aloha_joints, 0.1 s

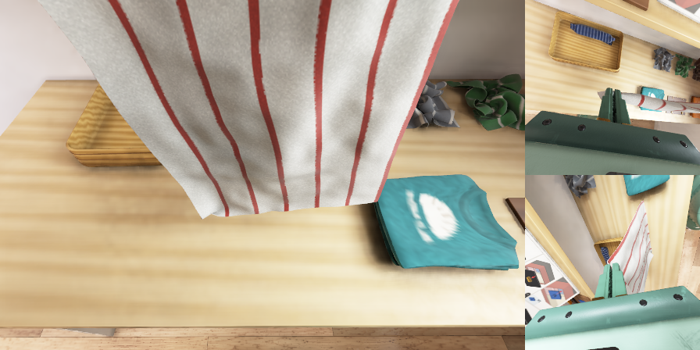R joints 155 41 -76 112 -104 123 -50, 382 -133 1248, 50 16 -85, -87 7 -49, 2. L joints 151 40 -71 112 162 -128 128, 386 132 1249, 50 -17 -85, -4 -99 17, 3. Torso joints 215. Base. Head 0 54. Camera 195 -1 1237, 58 0 -81, 0 -100 0
[2.635, 0.697, -1.241, 1.951, 2.830, -2.235, 2.230, 0.02, 2.711, 0.709, -1.329, 1.959, -1.821, 2.154, -0.874, 0.02, 0.215, 0.000, 0.000, 0.000, 0.000, 0.949]

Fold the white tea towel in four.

[2.636, 0.693, -1.242, 1.950, 2.829, -2.234, 2.231, 0.05, 2.711, 0.713, -1.328, 1.961, -1.821, 2.154, -0.875, 0.00, 0.215, -0.010, 0.042, -0.001, 0.000, 0.949]
